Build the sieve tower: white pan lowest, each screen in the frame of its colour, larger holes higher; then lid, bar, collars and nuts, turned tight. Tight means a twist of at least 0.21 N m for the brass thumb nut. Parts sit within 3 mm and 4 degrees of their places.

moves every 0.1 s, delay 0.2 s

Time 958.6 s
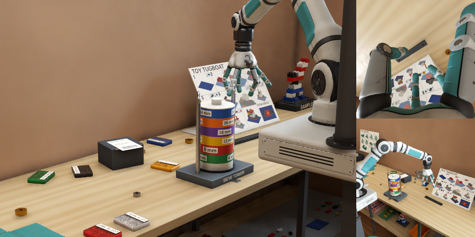C514 R560611781501600499431501573063t500460646i611464631m523532646r477532646l388464629e587510691

R510524525501501500500
R508528520
R506532514
R504533509
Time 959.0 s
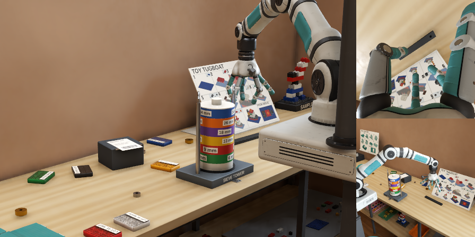C514 R564620792501600499432501573063t500460646i612464630m523532646r477532646l387463629e587519699

R502530504501501501500
R501525500
R500518498
R500512499
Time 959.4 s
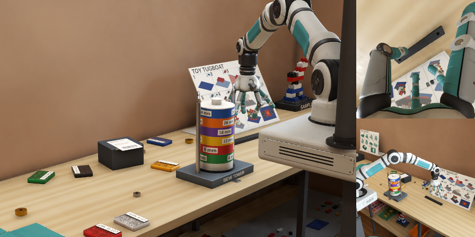C514 R565636796500600500433500574063t500460646i612464630m523532646r477532646l387463629e587530706

R500506499
hold
hold
hold
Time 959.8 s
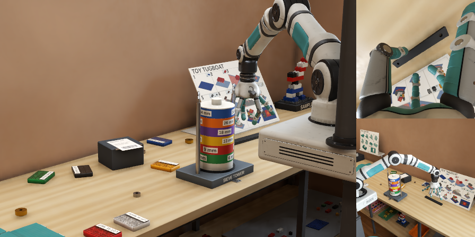C514 R565639796500600500433500574063t500460646i612464630m523532646r477532646l387463629e587532706

hold
R500499499
hold
R499499498
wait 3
R500507499t500503500i501500499m499498500r502498500
R499516499t500504500m498497500r502496500
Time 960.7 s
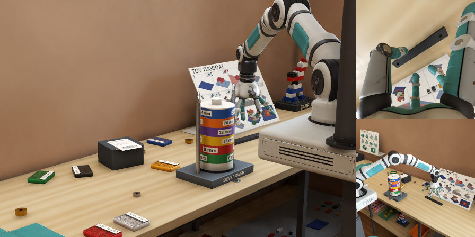C514 R565639795500600500433500574063t500460646i612464630m523532646r477532646l387463629e587532706

R499523499t500504500m498497500r502496500
R499525499500499499500t500504500m498497500r502496500
R500523499t500504500m498497500r503497500
R500520499t500504500i502499498m498497500r503497500
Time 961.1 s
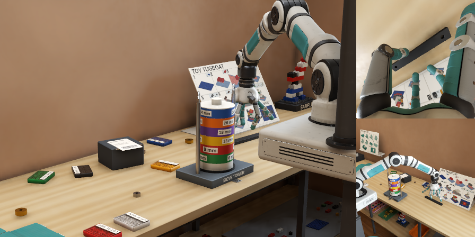C514 R564648795500600500432500574056t500464646i611464631m521530646r478529646l387463629e586537709

R501515499t500504500m498497500r503497500
R500509499t500504500m498497500r503496500
R500504499t500504500m498497500
Rt500504500m498497500r502496500
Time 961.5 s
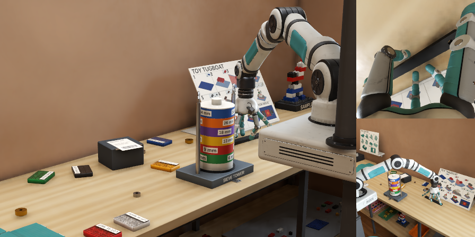C514 R564655795501600500432501573048t500469646i611464631m519527646r481526646l387463629e585541710

Rt500504500m498497500r503496500
Rt500504500m498497500
Rt500504500m498497500r503496500
Rt500504500m498497500r503496500
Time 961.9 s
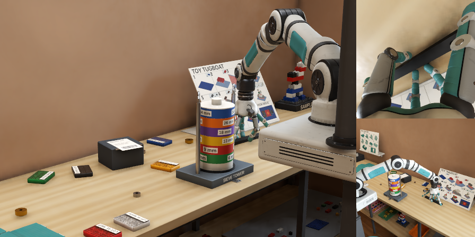C514 R564657796501600500432500573037t500474646i612464630m517523646r484521646l387463629e585542710

Rt500504500m498497500r503496500
Rt500499500m498497500r500499500
Rt500499500m498497501
R500500499m497496500r500500499
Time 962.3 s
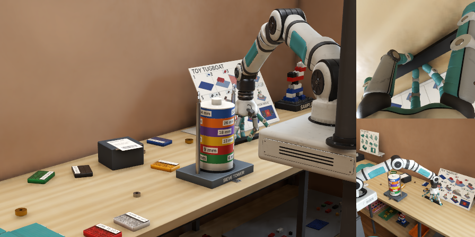C514 R564657796501600500432500573031t500477647i612464630m514520646r487519647l387463629e585542710

R500499499m497496500
R501495498t500504498m499498498r502497498l501500501
R501489498t500508496i498501502m497495497r504494497l504501504
R500478499t500512494i495502505m495493495r506491496l506502505
R499468498i492503507l506502505
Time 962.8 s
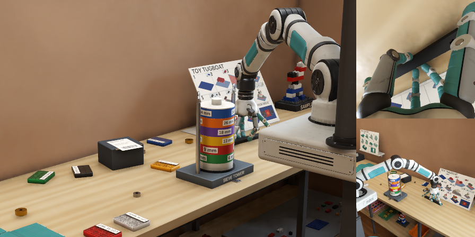C514 R564655795501600500432500573028t500477646i612464630m512518647r487518646l388464630e585540710

R497458493i492502506l506502505
R495453485i493502505m497492496l506502505
R492454477500499500500i494502504l506502505
R490459469i494502504l506502504
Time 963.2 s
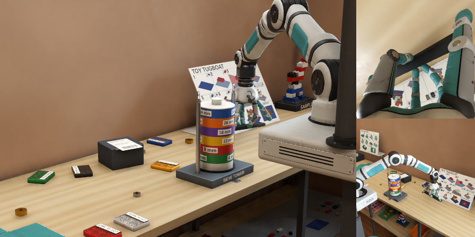C514 R563638792501600500432500573026t500478646i603467638m512517646r488517646l395466636e586528704

R488463464i493502504r504492496l506502504
R487465462500499500500
R486466462i495502503r503492496l505502503
R486466461499499500500i495502502
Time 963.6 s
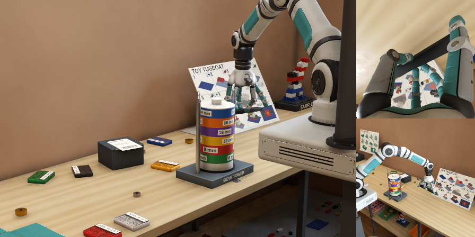C514 R559623780501600501431500573026t500478646i596469642m512517646r489517646l402468641e585515695

R487466461
R487466462499499500500i497501501l503501501
R486466461
R487466461499499500500i499500501l503501501
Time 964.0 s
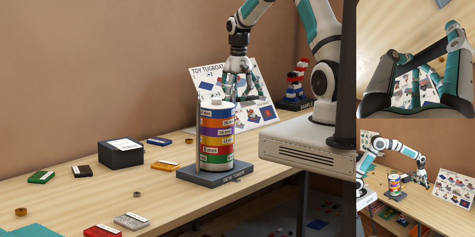C514 R552609762501600501430500571026t500478646i590471644m512517646r488517646l406470643e586501680

R487466462r503491496l503501501
R487466462499499500500
R486467461
R486468461500499501500
